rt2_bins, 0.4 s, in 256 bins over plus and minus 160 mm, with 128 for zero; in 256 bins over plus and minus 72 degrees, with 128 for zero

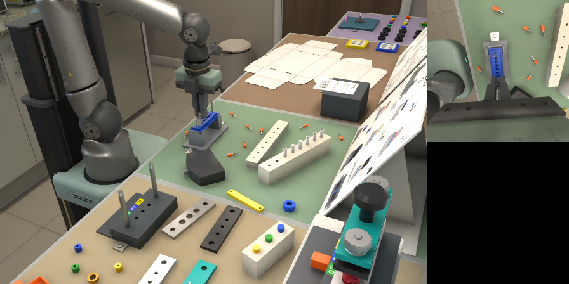R 310 95 87, 0 0 -100, 100 -1 0, 7. Camera 824 -751 623, -42 73 -54, 88 46 -6

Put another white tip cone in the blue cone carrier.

0 128 128 119 128 128 128 245
